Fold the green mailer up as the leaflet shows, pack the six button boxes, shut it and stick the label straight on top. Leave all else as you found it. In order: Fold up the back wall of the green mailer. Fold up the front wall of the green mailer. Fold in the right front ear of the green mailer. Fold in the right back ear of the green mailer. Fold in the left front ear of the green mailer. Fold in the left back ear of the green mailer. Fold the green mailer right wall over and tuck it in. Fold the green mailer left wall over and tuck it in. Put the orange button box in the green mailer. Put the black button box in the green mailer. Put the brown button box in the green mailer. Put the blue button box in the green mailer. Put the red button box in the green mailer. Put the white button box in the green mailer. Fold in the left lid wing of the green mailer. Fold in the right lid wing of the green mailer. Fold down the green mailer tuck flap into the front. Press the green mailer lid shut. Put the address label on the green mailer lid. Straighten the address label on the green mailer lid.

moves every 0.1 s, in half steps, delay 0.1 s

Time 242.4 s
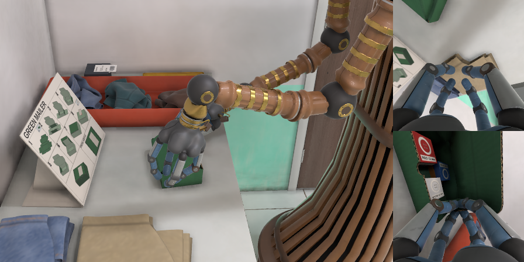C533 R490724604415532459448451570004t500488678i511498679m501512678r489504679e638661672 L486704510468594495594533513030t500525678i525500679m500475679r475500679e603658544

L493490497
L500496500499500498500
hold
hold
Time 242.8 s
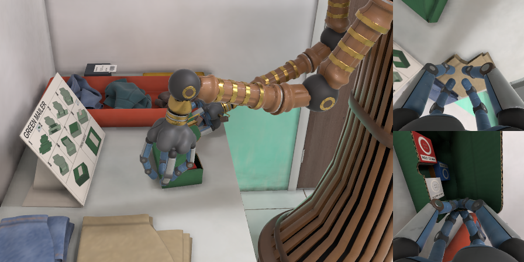C533 R490724604415532459448451570004t500488678i511498679m501512678r489504679e639661672 L483702509480598497597520512030t500525678i525500679m500475679r475500679e594654545

hold
hold
L500498500
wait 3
Lt500506502i508500503m500495502r492500503
Lt500528508i541500509m500473507r460500509
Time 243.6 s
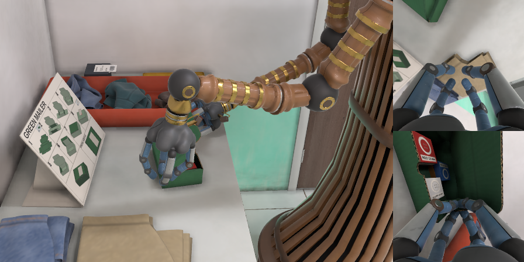C533 R490724604415532459448451570004t500488678i511498679m501512678r489504679e638661672 L483702509480598497597521512030t500525678i525500679m500475679r475500679e594654545

Lt500555508i585500500m500442507r426500504
Lt500565502i604500481m500431501r395500480
Lt500553494i576500477m500439493r420500476
Lt500534492r453500478
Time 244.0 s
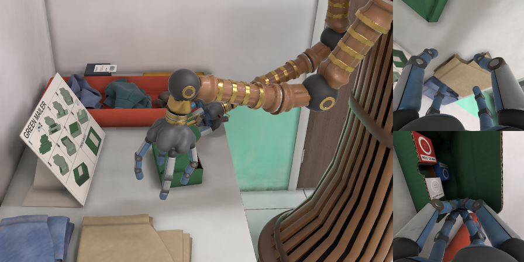C533 R490724604415532459448451570004t500488678i511498679m501512678r489504679e638661672 L483702509480598497597521512129t500575687i599500684m500427687r407500685e594654545

Lt500518494i514500490r483500488
Li512500490r490500492
Lt500503499r495500496
Lt500500499r492500493
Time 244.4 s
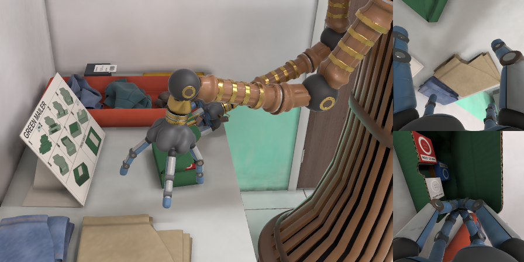C533 R490724604415532459448451570004t500488678i511498679m501512678r489504679e638661672 L483702509480598497597521512195t500610679i640500663m500391679r361500664e594654545

L498498523501498497500t500499500r496500496
L493494566502496489500
L488492600504494483500
L486492611503492482500
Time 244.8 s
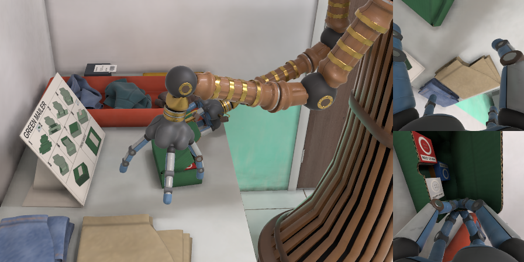C533 R490724603415532459448451570004t500488678i511498679m501512678r489504679e638661672 L482702516483599498598517514195t500610679i646500658m500391679r355500658e592653547

L486492611503494482500
L484492608504496483500
L483496606504496483500
L481500607504496483500
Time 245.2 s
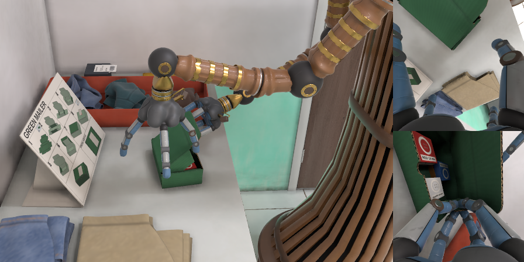C533 R490724604415532459448451570004t500488678i511498679m501512678r489504679e638661672 L479701537495600499598505519195t500610679i646500657m500391679r354500658e583647555

L480502606503496486500
L480506606504496488500
L481514593502498489500
L485522566503500491500
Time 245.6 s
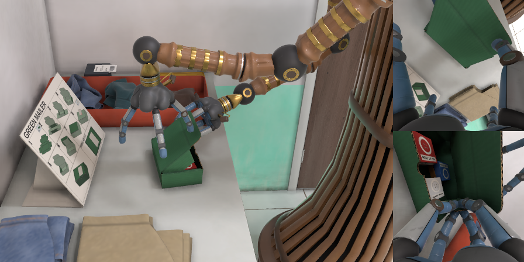C533 R490724604415532459448451570004t500488678i511498679m501512678r489504679e638661672 L474702564509600502597491523195t500610679i646500657m500391679r354500657e572638564

L495524537504500495500
L508522512
L515514502
L511506498
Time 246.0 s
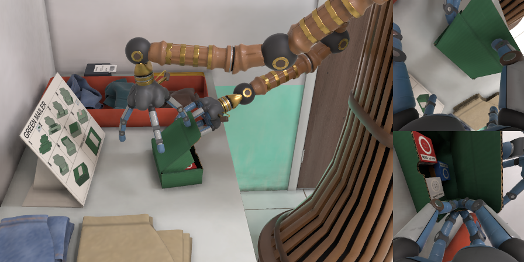C533 R490724604415532459448451570004t500488678i511498679m501512678r489504679e639661672 L472707575514599502596486523195t500610679i646500657m500391679r354500657e567633567

hold
L501500497500500500500
hold
hold
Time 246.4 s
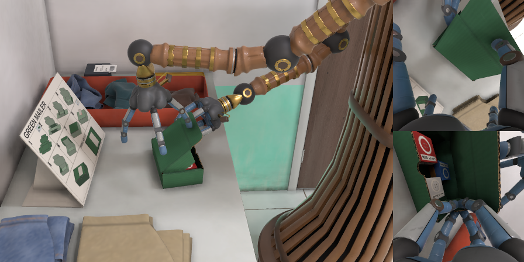C533 R490724604415532459448451570004t500488678i511498679m501512678r489503679e638661672 L473708575514599503596486523195t500610679i646500657m500391679r354500657e568634567

hold
hold
L505500497
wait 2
Lt500501500
hold
Rt500510494i484503490m499485491r515497491 L503498498
Rt500504498i494501497m500494497r506499497 Lt500501500
Rt500499500i501500500m500501500r499500500 L503496498
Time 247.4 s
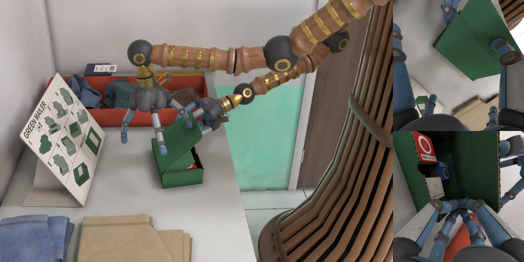C533 R490724604415532459448451570004t500488678i511497679m501512678r489503679e638661672 L473708574514599503596486523195t500610679i646500657m500391679r354500657e568634567

Rt500499500i501500500m500501500
Rt500498500i502500500m500502500r498500500
Rt500498499i502501499m500502499r498499499
Rt500496499i506501499m500504499r494499499
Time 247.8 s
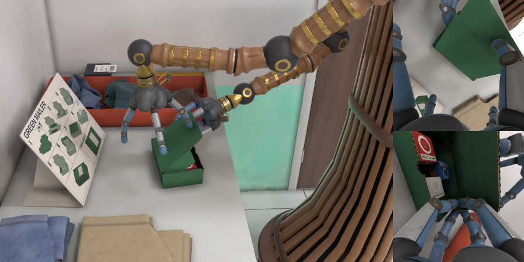C533 R490724604415532459448451570009t500486679i513497680m501514679r487504679e638661672 L473708574514599503596486523195t500610679i646500657m500391679r354500657e568634567

Rt500495500i507502500m499505500r491497500
Ri508503500r491495500
Ri508504501r495497501 L504500500
R504496500t500499500r499498501
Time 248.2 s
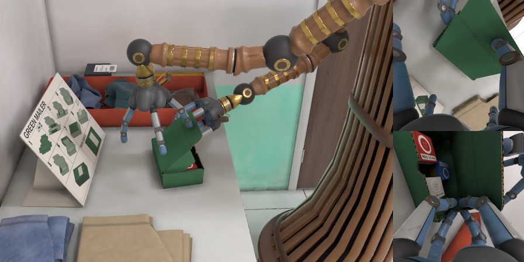C533 R490724604415532459448451570019t500480679i517498678m501519679r479501678e638661673 L473707574514599503596485522195t500610679i646500657m500391679r354500657e568634567

R508496502i507503502r501500501
R526492507
R547488510 Lt500499500
R565488516i500500501
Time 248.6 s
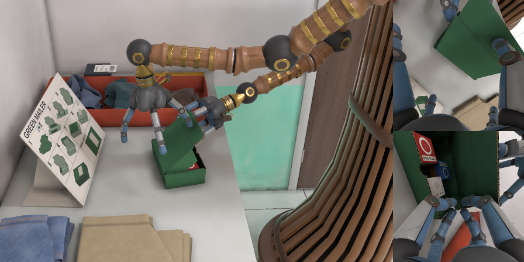C533 R493723604415532458448451570020t500480679i523501679m501520679r479500679e641661673 L473707574515599503596485522195t500611679i646500657m500391679r354500657e568634567

R575484521i497499500
R555480553508498497500i496499499e562480522
R521474589520494494500i497499499e545484521 Lt500499500
R493470593533488493500e521492510 Lt500499500
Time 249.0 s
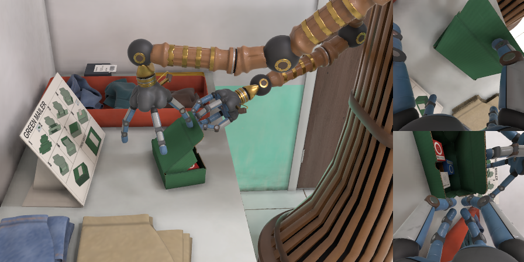C533 R507719614416536460446449567021t500480679i522501679m500520679r479500679e656657677 L474707574514599503596485523195t500610679i646500657m500391679r354500657e568634567

R479470578544484491500
R472472561547478489500
R470472543546474487500
R467472526545468488500
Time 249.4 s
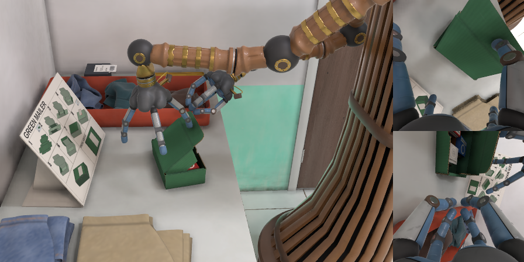C533 R502714631425554462434436539021t500480679i521500679m500520679r479500679e657656677 L473708574514599503596486523195t500609679i646500657m500391679r354500657e568634567

R468472516542464487500
R467474504536460489500
R468472494531456489500
R470474483527452490500
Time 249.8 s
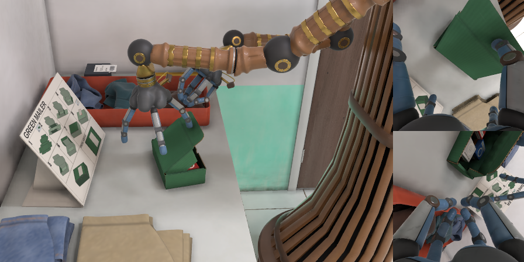C533 R496709634438569462424435504021t500480679i521500679m500520679r479500679e643660676 L473708574514599503596486523195t500609679i646500657m500391679r354500657e568634567

R473474472520450490500
R475474454511448488500
R481476434503448486500
R491482427496462483500
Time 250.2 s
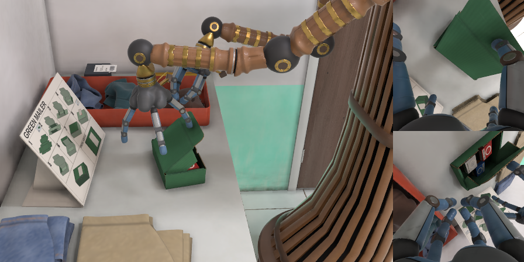C533 R491704626463579452427443462021t500480679i521500679m500520679r479500679e623663665 L473708574514599503596486523195t500609679i646500657m500391679r354500657e568634567

R501492435495480482500
R505496459497490488500
R504496483
Lt500501500
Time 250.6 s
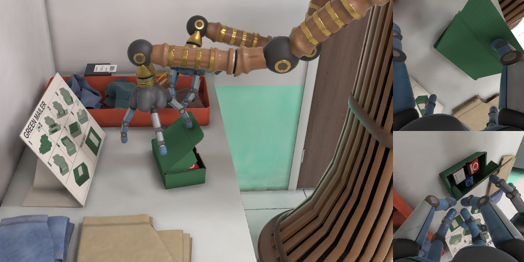C533 R491703615479581445428449452021t500480679i521500679m500520679r479500679e609662655 L473708574514599503596486523195t500609679i646500657m500391679r354500657e568634567

hold
hold
Lt500501500
R501498497
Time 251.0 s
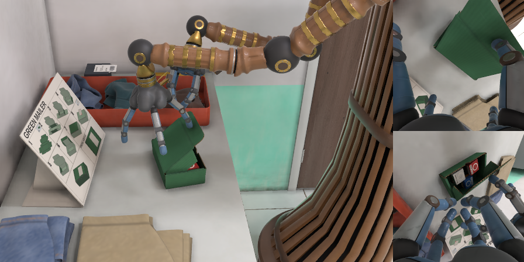C533 R491703615479581445428449452021t500480679i521500679m500520679r479500679e609662655 L473708574514599503596486523195t500609679i646500657m500391679r354500657e568634567

R501498497
Lt500501500
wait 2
R496498483t500504500i496500500m500495500r505500500
R494500468500498500500t500505500i495500500r506500500
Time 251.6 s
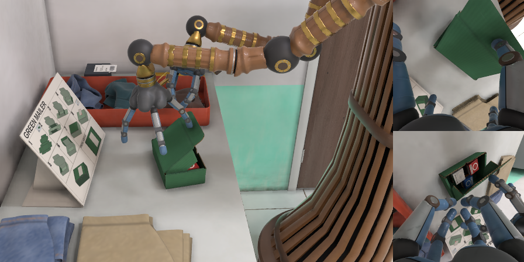C533 R491703615479581445428449453021t500480679i521500679m500520679r479500679e609662655 L473708574514599503596486523195t500610679i646500657m500391679r354500657e568634567

R492500462i495500500m500495500
R493500464500498500500t500505500i495500500m500494500r506500499
R496500464500496500500t500505500i495500500m500494500r506500499 Lt500501499
R498500463t500505500i495500500m500494500r506500500
